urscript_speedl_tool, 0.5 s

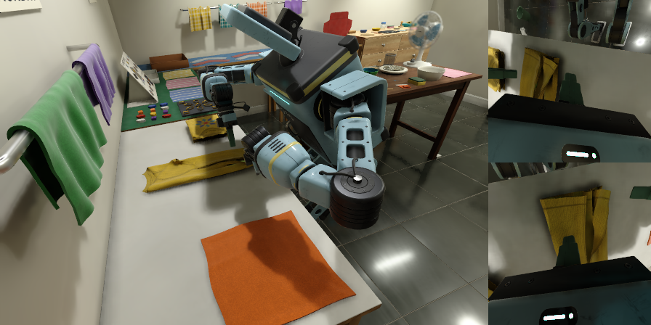R -75 516 895, 14 91 -39, 31 -42 -86, 0. L 24 523 744, 2 81 59, 28 56 -78, 0. Base. Camera 1349, -3 56 83, 100 5 0

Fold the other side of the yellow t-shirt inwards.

speedl(in_tool([0.003, -0.009, 0.018, -0.02, 0.00, 0.00]), a=5) # right
rq_move(255) # right
speedl(in_tool([-0.003, -0.012, 0.019, 0.13, -0.04, 0.02]), a=5) # left
rq_move(225) # left
set_base([0.000, 0.000, 0.000])
